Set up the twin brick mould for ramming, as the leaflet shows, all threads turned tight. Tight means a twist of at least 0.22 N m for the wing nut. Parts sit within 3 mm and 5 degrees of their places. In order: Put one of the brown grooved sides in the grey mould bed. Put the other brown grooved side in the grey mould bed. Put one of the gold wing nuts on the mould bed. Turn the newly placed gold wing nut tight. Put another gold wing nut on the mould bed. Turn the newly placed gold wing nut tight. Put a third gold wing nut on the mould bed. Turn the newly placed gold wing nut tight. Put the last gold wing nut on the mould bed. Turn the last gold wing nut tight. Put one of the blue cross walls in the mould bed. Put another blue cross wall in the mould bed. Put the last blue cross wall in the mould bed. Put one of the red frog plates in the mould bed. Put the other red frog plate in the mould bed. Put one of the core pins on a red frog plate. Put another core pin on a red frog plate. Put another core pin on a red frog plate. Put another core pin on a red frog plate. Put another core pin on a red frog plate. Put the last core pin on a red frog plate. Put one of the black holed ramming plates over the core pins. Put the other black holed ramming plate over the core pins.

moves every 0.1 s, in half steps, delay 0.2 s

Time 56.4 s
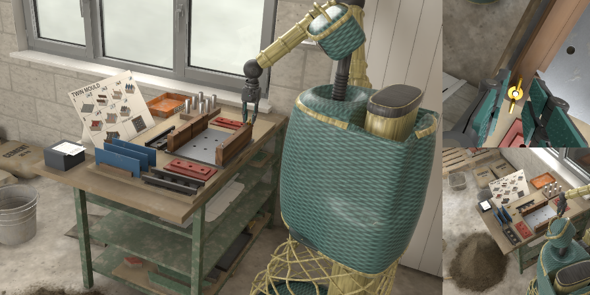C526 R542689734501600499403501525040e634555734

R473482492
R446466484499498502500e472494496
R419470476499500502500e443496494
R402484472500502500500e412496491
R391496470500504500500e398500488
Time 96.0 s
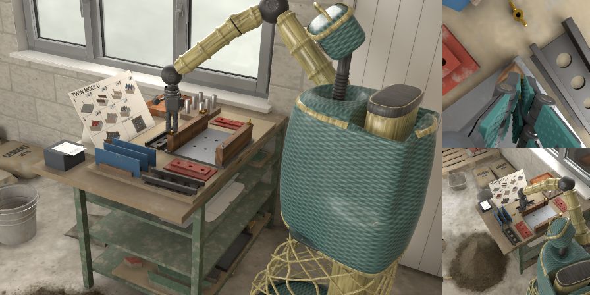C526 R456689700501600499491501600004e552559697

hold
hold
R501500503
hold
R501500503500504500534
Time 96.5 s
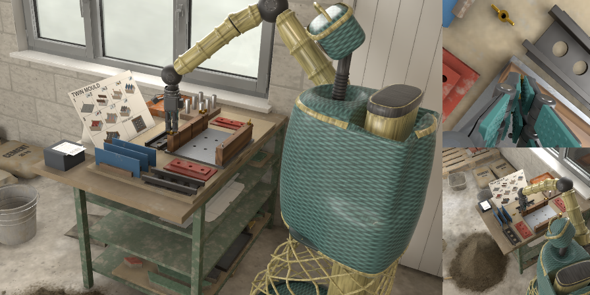C526 R456689700501600500506500600004e551558694

hold
hold
hold
hold
hold
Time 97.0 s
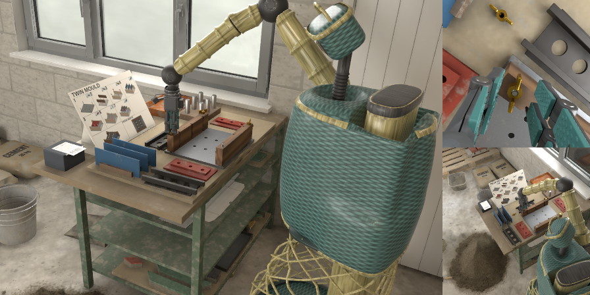C526 R457689700501600500508500600040e551558694

R493490495500488500500
R483472489500468500500
R475468487500450500500
R470478483500440500500e499522536
R466490481500436500500
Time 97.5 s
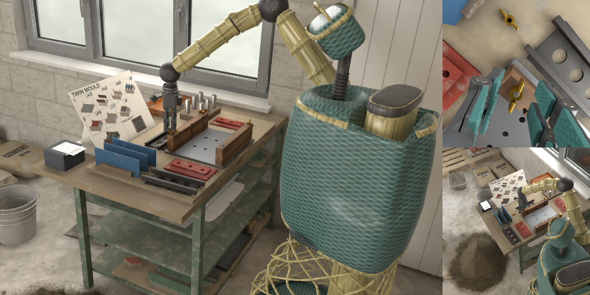C526 R453684698501600500486500599040e552559696

R466496483498434499500
R466498481498434499500
R466500481499436502500
R466504481499436502500
R466510481500436500500
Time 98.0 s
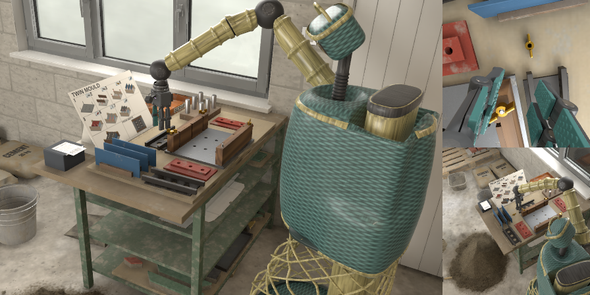C526 R444683694501600500432501573040e548568705

R466526483500436500500
R466542481499436502500
R471558485499446502500e468560522
R483572489500464500500
R491560495500480500500
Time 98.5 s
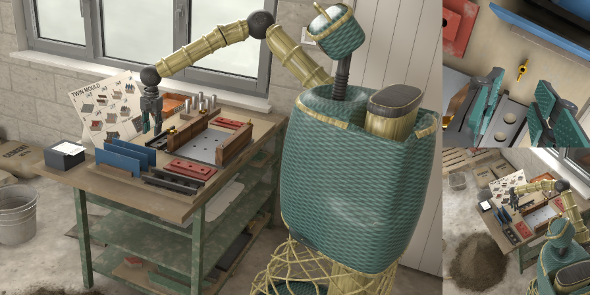C526 R435691689501600500403501523040e540581710

R497530497
hold
hold
hold
hold
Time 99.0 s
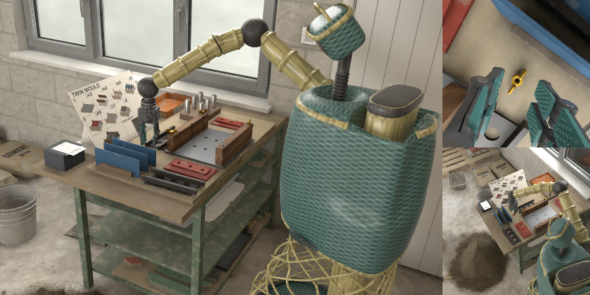C526 R434699689501600500401501515040e537586711

R500498500500500500486
hold
hold
hold
R500502500500502500500
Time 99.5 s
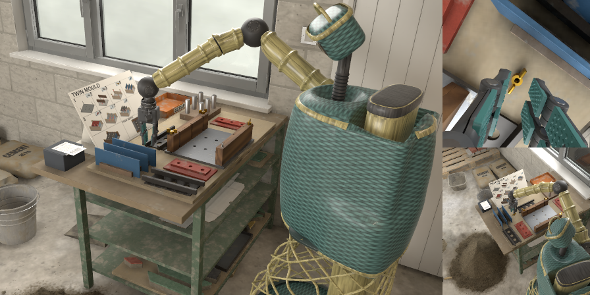C526 R434699689501600500401501515026e537586711

R500514500500516500500
R500526500500530500500
R498530499500536500500
R498532499500536500500
R498536499500526500500
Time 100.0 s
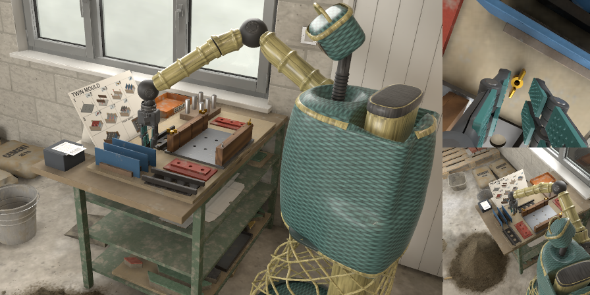C526 R434704689501600500405501533026e535587709

R500538500500514500500
R500526500
hold
hold
hold
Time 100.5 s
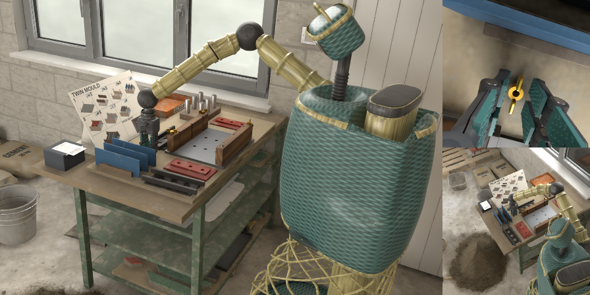C526 R433711689501600500411501545026e532589707

R500500500500500500474
hold
hold
hold
hold
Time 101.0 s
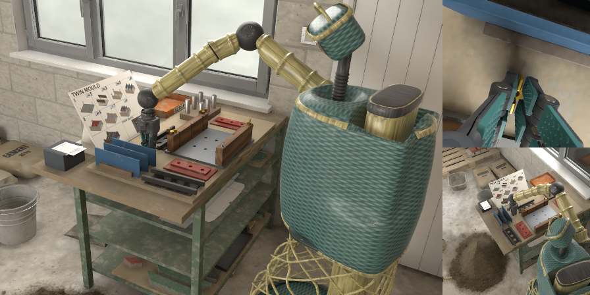C526 R433711689501600500411501545004e532589707

hold
R501464498
R501428498e525464503
R504404500500502500500e531454503
R511404498500506500500e536450501
R532408495500512500500
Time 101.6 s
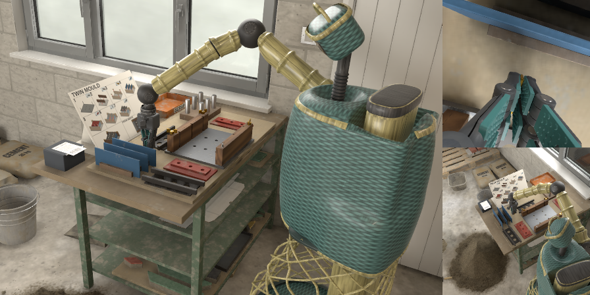C526 R434701689501600500411501545004e536583707

R555418490500520500500
R576440485500528500500
R590466482499534497500
R594486482499538497500
R596496482499538497500
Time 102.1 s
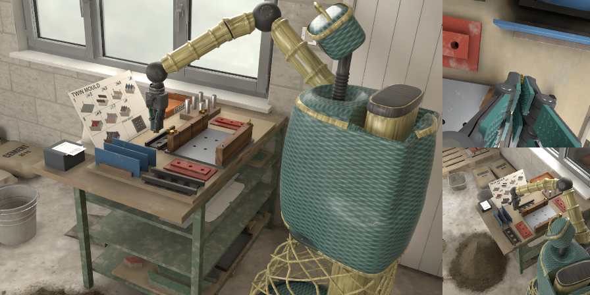C526 R447681686500600500420500560004e552564705

R599498481501538498500
R599500481501538498500e558446475
R599500481501538498500
R598500483499538497500
R596498482498538499500
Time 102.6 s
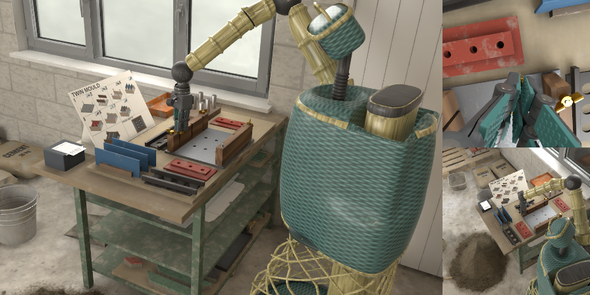C526 R473680680500600500446500584004e568548697

R596500482500538500500
R597502480501536498500
R594504482501536498500
R583510484501532498500
R569516487499526497500
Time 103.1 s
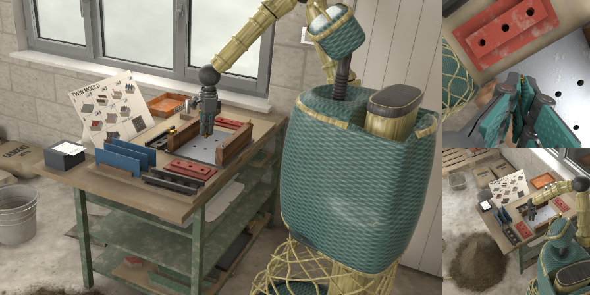C526 R500680675500600500478500598004e583535685

R539512493499516497500
R513504499
hold
hold
R498506499
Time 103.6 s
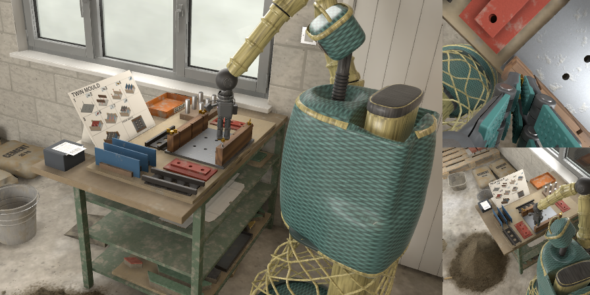C526 R512683672501600500494500600004e587532680

R498514499
R500516500
R500514500
R501514498
R501516498
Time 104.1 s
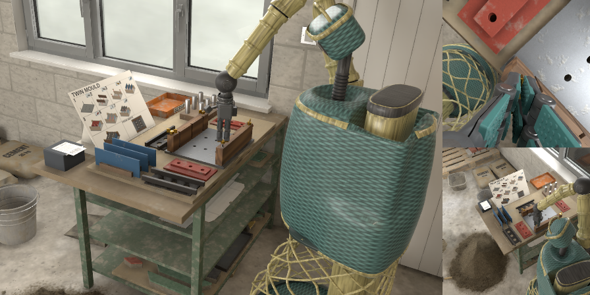C526 R512685673501600500494500600004e584533680

hold
R500504500500500500500
hold
hold
R502502501500500500534
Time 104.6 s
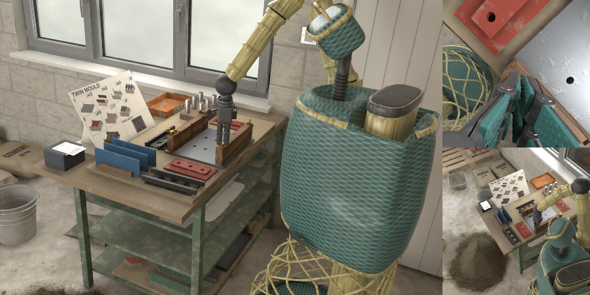C526 R511688672500600500494500600004e582534680

hold
hold
R501500498
hold
hold
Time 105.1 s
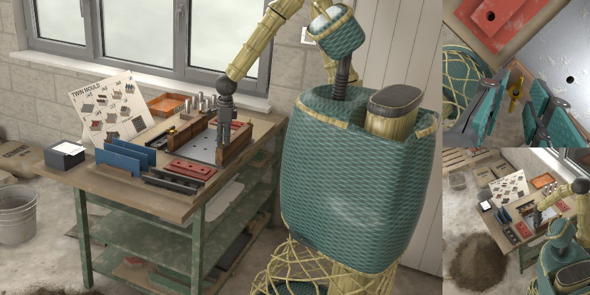C526 R512688673501600500494500600040e582534680

R482498504
R448498508
R437500521
R456500539
R491500548
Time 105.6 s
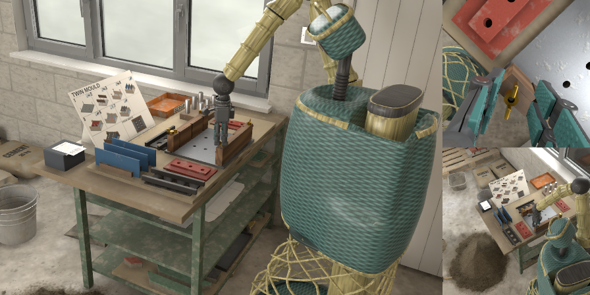C526 R505687674501600500494500600040e578536681

R524498550e526498533
R552500538e542490524
R573498523e552482509
R581498500e551478493
R570498477e539478480
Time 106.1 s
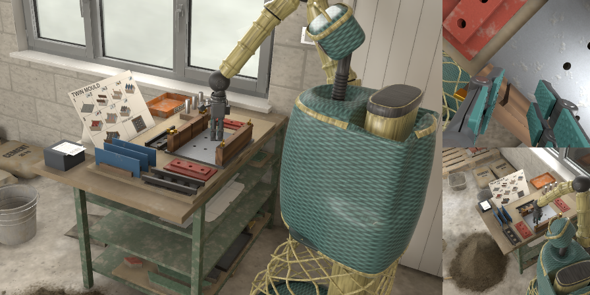C526 R509688685500600499495501600040e585536688

R542500460e517484470
R510500450e495492466
R478500451e474502473
R447500459e456510481
R425502477e448518496
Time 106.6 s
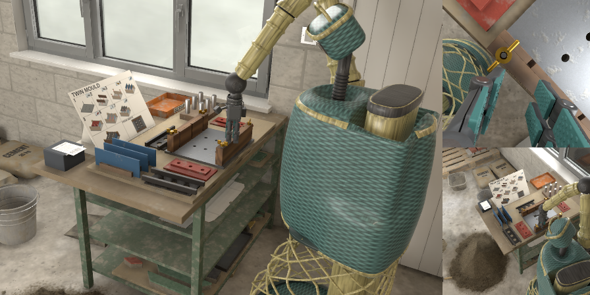C526 R520688677500600500495500600039e588532681

R417502499e450524509
R432502522e463524520
R458500540e481518529
R489500547e503508533
R522498549e526498529
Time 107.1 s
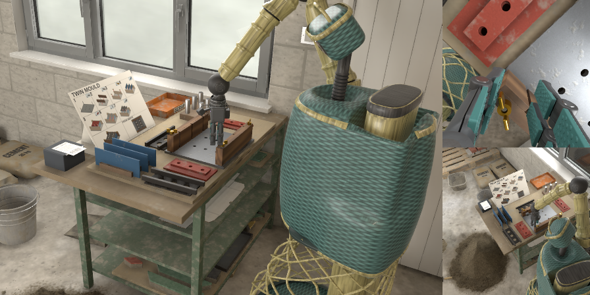C526 R502688676501600500494500600040e577538684

R553500541e542488520
R575498523e552482509
R579498499e551478493
R568498476e540478479
R542500460e519482471
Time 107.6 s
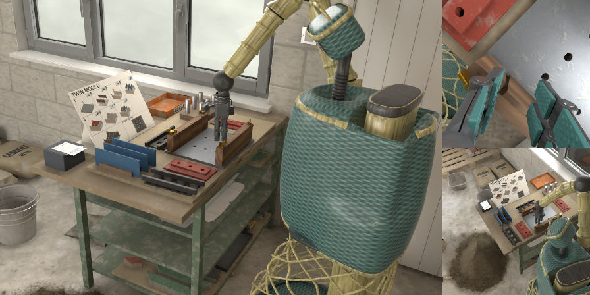C526 R513688685500600499495501600040e588535688

R512500451e495490468
R478502451e474500473
R445502458e456510481
R425502477e449518494
R419500500e450524507
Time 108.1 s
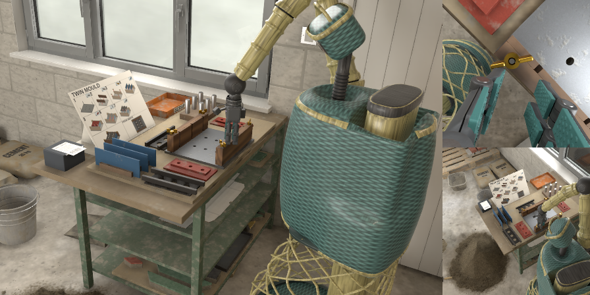C526 R517688674501600500495500600039e585533680

R433500520e465522521
R458500540e483518530
R488500549e503510533
R522500549e525498531
R554500539e542488520
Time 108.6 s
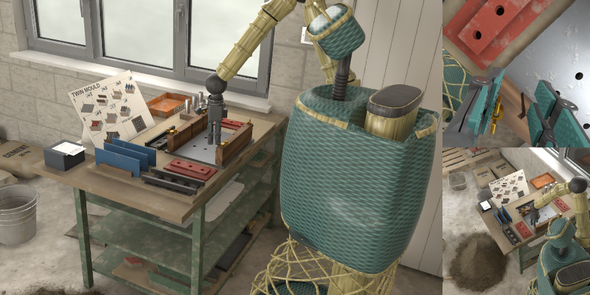C526 R501688678501600500494500600040e577538686

R575498521e553480507
R579498499e550478493
R568498478e539478480
R542500462e519484471
R512500451e495492466
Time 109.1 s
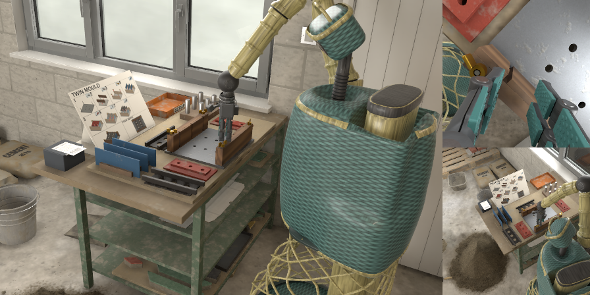C526 R517688684500600499495501600040e589533686

R478500449e474500471
R446502456e456510481
R425502477e448518496
R419502500e450524509
R434502523e464522523
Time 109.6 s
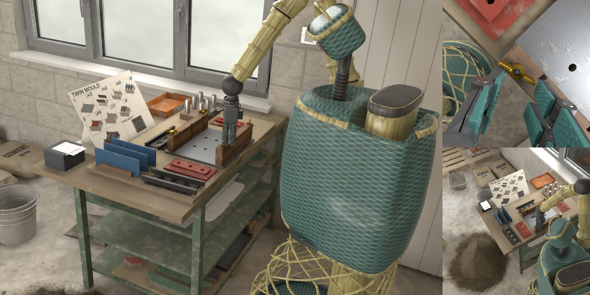C526 R513688673501600500494500600039e581534680

R458500540e483518530
R488498549e503508531
R522500549e526498529
R554500539e541488522
R575498523e552480509
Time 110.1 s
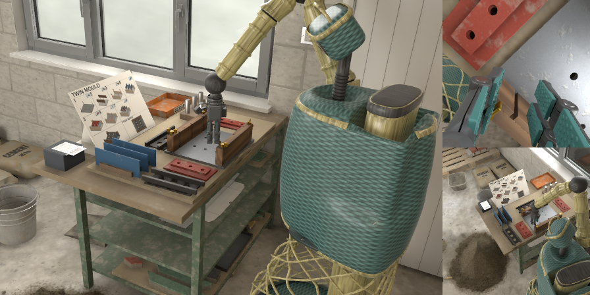C526 R502688681501600499495501600040e579538687

R579498499e550476493
R568498476e538478478
R542500460e518484468
R512500451e495492468
R478500451e474500473
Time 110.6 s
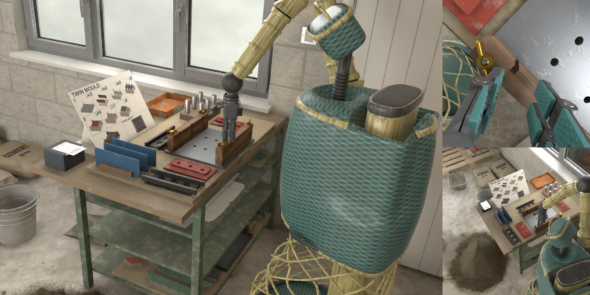C526 R520688682500600500495500600040e589533684

R445502458e456510481
R444502473e460514492
R468500488e481508499
hold
hold
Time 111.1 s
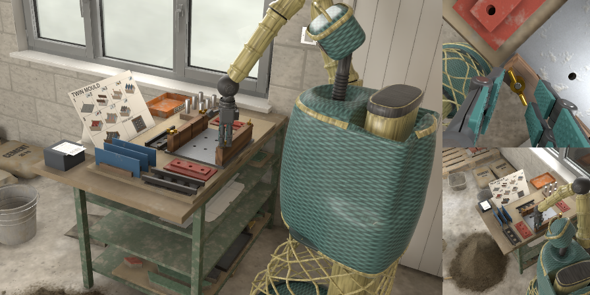C526 R511689672501600500494500600040e581534679

hold
hold
R500500500500500500460
hold
hold
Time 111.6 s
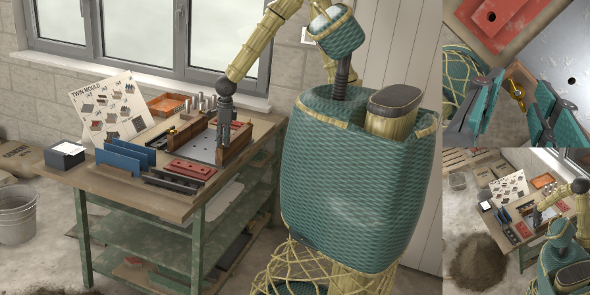C526 R511689672501600500494500600040e582534680

hold
hold
hold
R499500497500502500500
R499498497500518500500
R499498497500538500500
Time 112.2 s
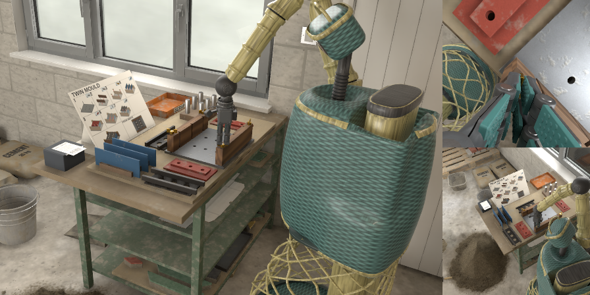C526 R512689672501600500495500600004e581534680

R499498497500546500500
R499498497500546500500
R498498499500530500500
hold
hold
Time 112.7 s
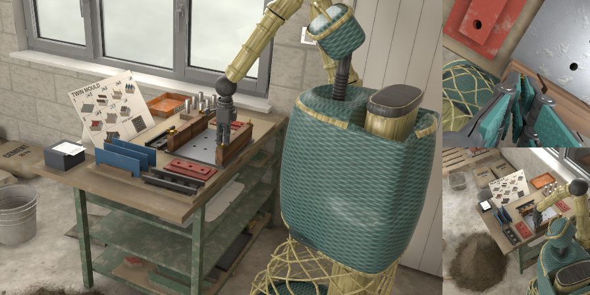C526 R512689672501600500526500597004e580533672

R498498499500506500534
hold
hold
hold
hold
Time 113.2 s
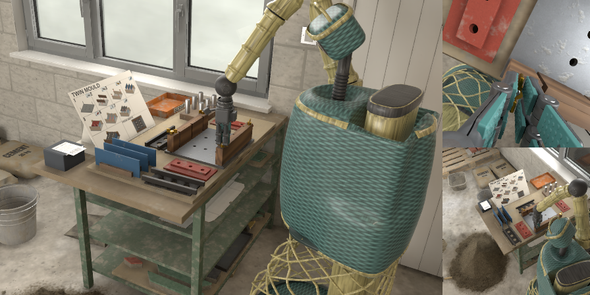C526 R511688672501600500528500596032e580533671

hold
R496498499
R477482500
R451466501500498500500
R425470502500500500500
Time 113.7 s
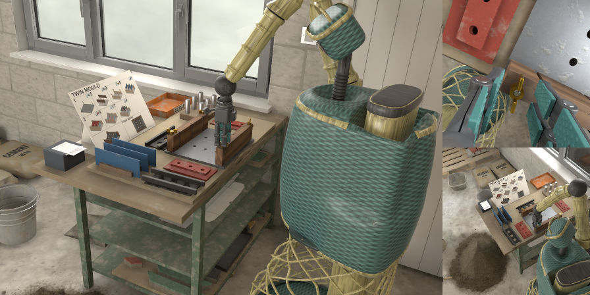C526 R509687672501600500529500596040e580533671

R408484502500504500500
R397496502500506500500
R395500502500506500500
R397500502502506501500
R397500502501506503500
